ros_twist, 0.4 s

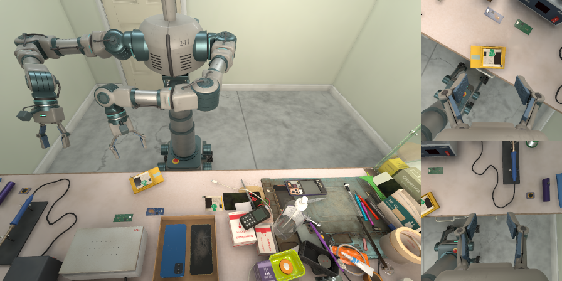R 443 -403 176, 49 0 -87, 2 -100 1, 60. L 448 -140 140, 33 18 -93, 48 -88 0, 90. Base. Camera 938 130 707, -69 4 -72, 3 100 3

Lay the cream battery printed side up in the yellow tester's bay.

finished: true
